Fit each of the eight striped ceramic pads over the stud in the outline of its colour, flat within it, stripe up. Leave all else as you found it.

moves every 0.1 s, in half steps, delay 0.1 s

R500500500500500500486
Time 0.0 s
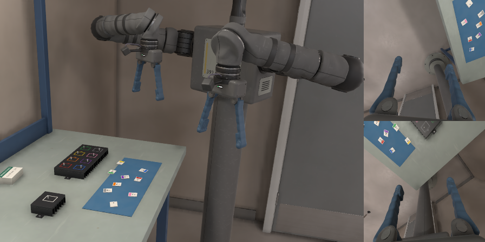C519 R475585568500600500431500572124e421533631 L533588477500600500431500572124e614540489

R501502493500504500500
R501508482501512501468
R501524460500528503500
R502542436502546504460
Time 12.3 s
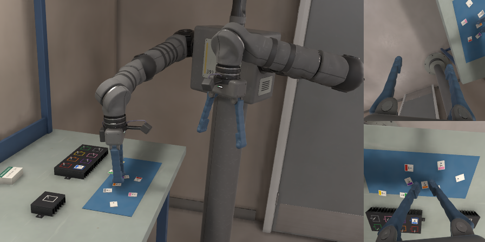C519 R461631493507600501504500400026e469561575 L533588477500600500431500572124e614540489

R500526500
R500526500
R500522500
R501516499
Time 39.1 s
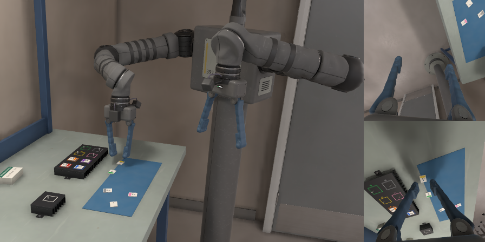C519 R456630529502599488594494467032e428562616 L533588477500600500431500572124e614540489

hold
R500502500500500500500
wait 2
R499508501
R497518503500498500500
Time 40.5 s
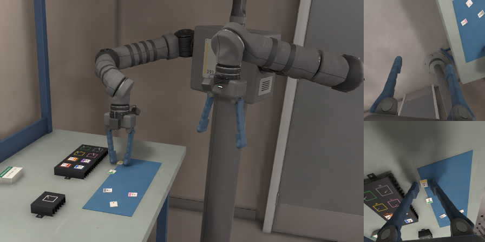C519 R456636529502599488595494468032e428564616 L533588477500600500431500572124e614539489

hold
hold
hold
R503508500500500500495
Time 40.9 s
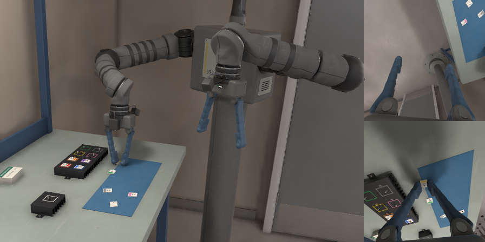C519 R456636529503599488595494468016e428565616 L533588477500600500431500572124e614539489

R503508500500500500495
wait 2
R503496500
R500484500500502500500
R490460502500514500500
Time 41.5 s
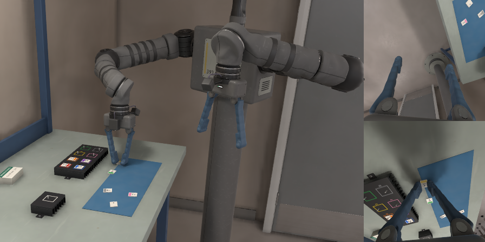C519 R456636529503599488595494468016e428564616 L533588477500600500431500572124e614539489

R472440504503532500500
R446436505504558498500
R425448507506582500500
R408468508506602500500
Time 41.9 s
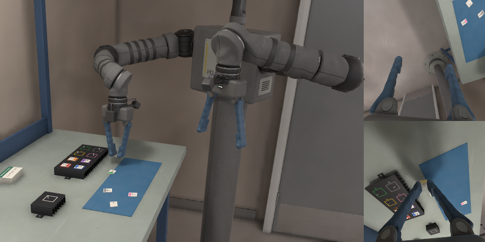C519 R450627530500599489585494448016e427559618 L533588477500600500431500572124e614539489

R403484508504610501500
R398494509501614501500
R398500509499612504500
R407500509497604506500
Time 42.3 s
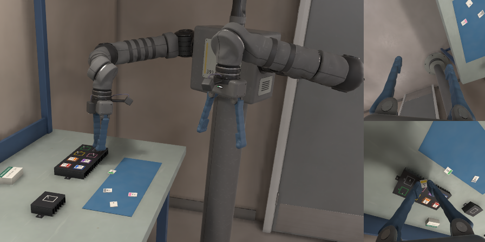C519 R434624531495600493536495407016e426559619 L533588477500600500431500572124e614539489

R420502507497590506500
R444508505499566504500
R463514504497540503500
R485518502499518501500
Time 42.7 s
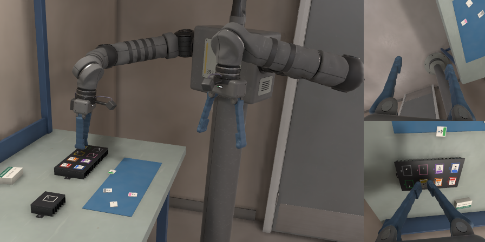C519 R421624532489599496486494401016e426560619 L533588477500600500431500572124e614539489

R493514502
R499508499
hold
hold
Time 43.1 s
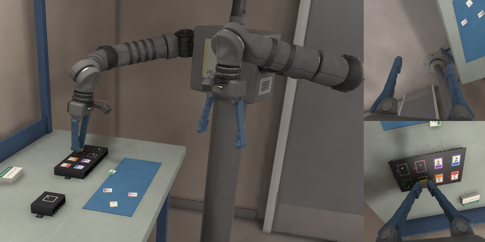C519 R419627532489599496482494402016e426562619 L533588477500600500431500572124e614539489

hold
R501502501
R501504501500502500500
R500508503
R500510503
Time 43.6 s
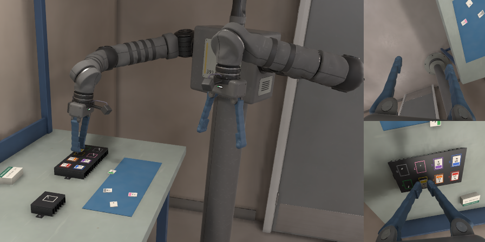C519 R419627532488599496481493402016e427562619 L533588477500600500431500572124e614539489

R499510501
R500508500
R500508500
R501508499
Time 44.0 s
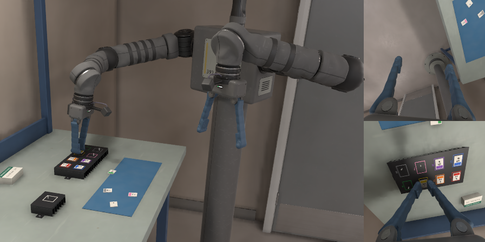C519 R419629533489599496481494402016e427563619 L533588477500600500431500572124e614539489

R500508500
hold
hold
R500502500500500500512
Re501508501
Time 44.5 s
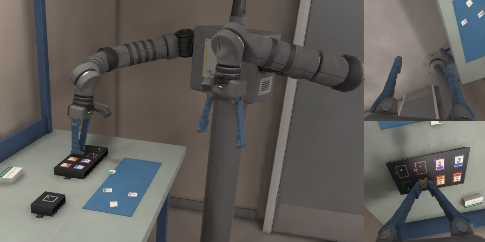C519 R419630533489599496481494402016e427563619 L533588477500600500431500572124e614539489

hold
hold
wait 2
R500498503
R503490503501498501505
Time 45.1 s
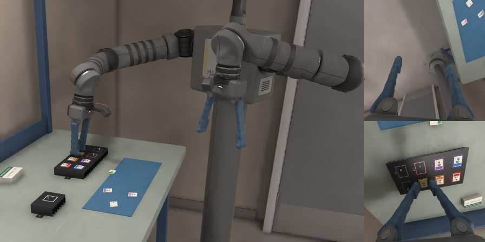C519 R419629532489599495481493402027e427564619 L533588477500600500431500572124e614539489

R510476498503488500500
R521466489504472498500
R539470476508450494500
R555482467512430492500
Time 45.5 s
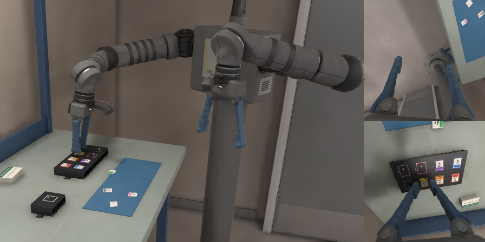C519 R421626532489599496490495401032e427560617 L533588477500600500431500572124e614539489

R569492461515414490500
R574498459514406488500
R576500459512402487500
R575502458509400484500
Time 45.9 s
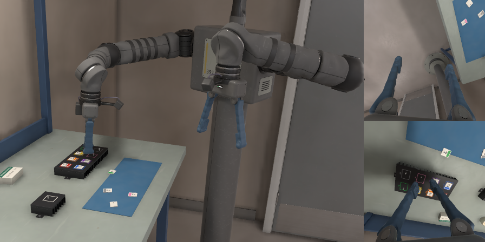C519 R433624525496600501539502408032e432556607 L533588477500600500431500572124e614539489

R578506458508400483500
R575512458505402483500
R569520461502410483500
R560524468501422484500
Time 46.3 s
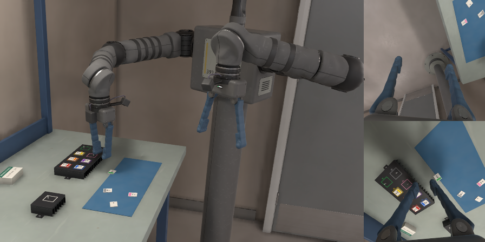C519 R446625518504600506584500446032e440554596 L533588477500600500431500572124e614539489

R543526477500444489500
R526526486498466493500
R512522492500484497500
R503516497
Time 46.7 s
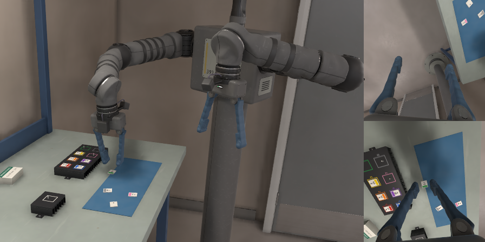C519 R453630514508599508597494475032e445556592 L533588477500600500431500572124e614539489

hold
hold
hold
R500508500
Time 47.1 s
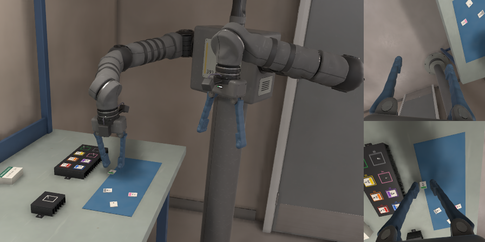C519 R454631514508599509597494477032e445556591 L533588477500600500431500572124e614539489

R500518500
R500526500
R500526500499502499500
R500522500
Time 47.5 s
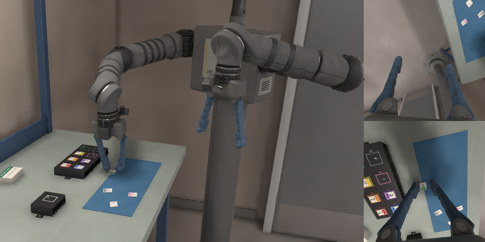C519 R454635514508599509597494476032e446558591 L533588477500600500431500572124e614539489

R499516501
R500510500500500500500
R500510500500498500481
hold
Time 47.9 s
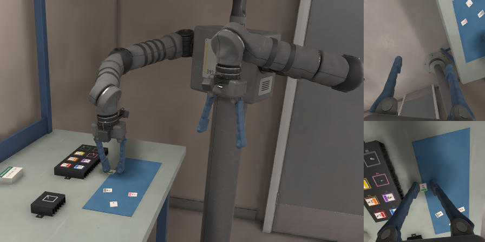C519 R454636514508599508597494476032e446559591 L533588477500600500431500572124e614539489

hold
R500510500501500499500
hold
hold
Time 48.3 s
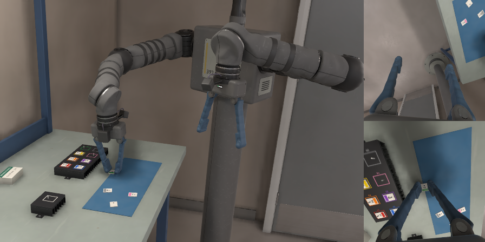C519 R453636514508599508597494476017e446559591 L533588477500600500431500572124e614539489

hold
R503506500500500500493
R503506500500500500504
hold
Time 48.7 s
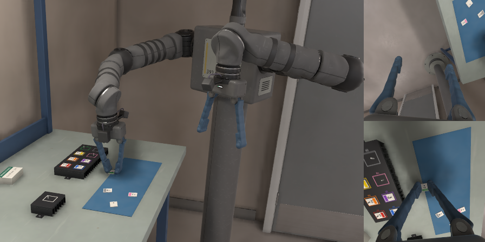C519 R453636514508599508597494476017e446559591 L533588477500600500431500572124e614539489

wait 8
R501496501
R500482503501496499500e497496503
R492460509500486500500
R479440519497470500500
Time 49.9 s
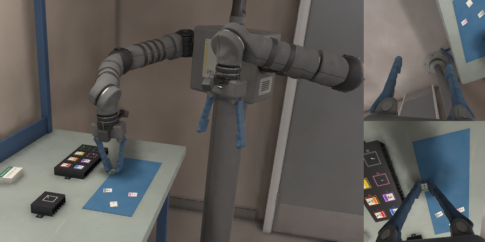C519 R453634514509599508597493478017e445559592 L533588477500600500431500572124e614539489

R464438535494446503500
R449450551493426502500
R438470560494408503500
R432486565494400503500
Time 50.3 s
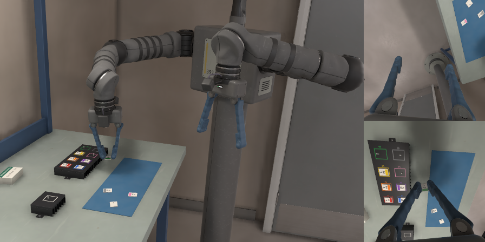C519 R446625522504600506598495517017e436551600 L533588477500600500431500572124e614540489

R430496569496396504500
R430500569497396506500
R429500570500396506500
R430500566502396507500
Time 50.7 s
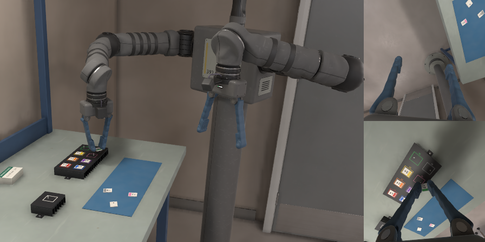C519 R433624533497600504570499571017e428546613 L533588477500600500431500572124e614540489

R436500563503404506500
R445502553503418506500e475488556
R462508538504442504500
R477514522503464503500
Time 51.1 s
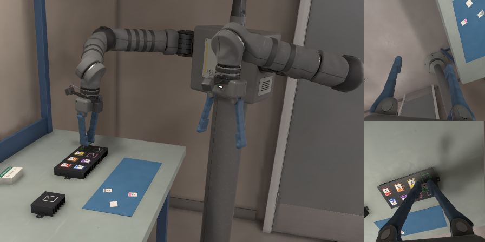C519 R423625543492600503527500596017e423543623 L533588477500600500431500572124e614540489

R490516510
R496514504
hold
R499504501500500500500
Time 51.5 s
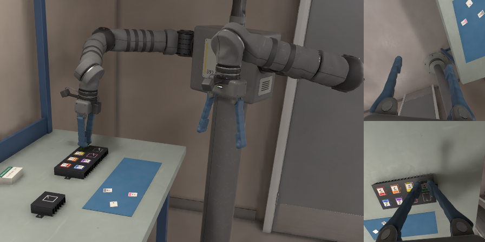C519 R422627544491600503519499598017e423544624 L533588477500600500431500572124e614539489

R500502500
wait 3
R497502500
hold
R497504500
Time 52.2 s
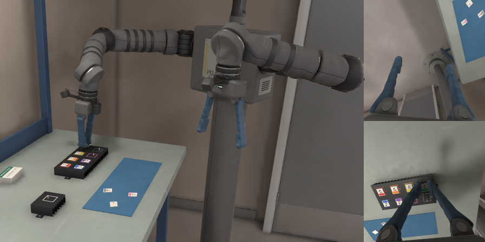C519 R422627544491600503519499598017e423544624 L533588477500600500431500572124e614539489

R500504500
R500506500
R500506500
R500506500
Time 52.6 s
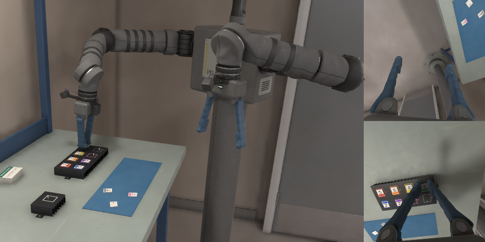C519 R422628544491600503519499598017e423545624 L533588477500600500431500572124e614539489

R500506500
R500506500
R500506500
R500506500
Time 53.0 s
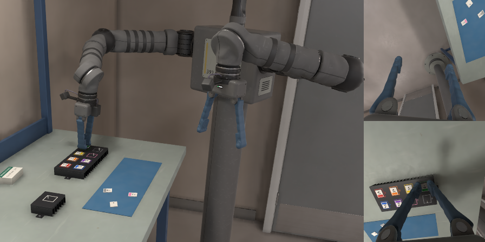C519 R422629544491600503519499598017e423545624 L533588477500600500431500572124e614539489

R500506500
hold
hold
R500502500500500500511
